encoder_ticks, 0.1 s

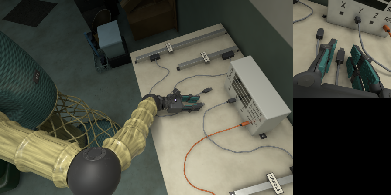R joints 95 29 43 106 2 64 127, 851 -117 32, 90 2 -43, 3 -100 1, 34. Torso joints 779. Camera 733 -536 891, -12 50 -86, 97 -11 -20
3134,2379,2543,3254,2073,2774,3499,34,779

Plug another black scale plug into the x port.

3134,2379,2543,3254,2072,2774,3499,0,779
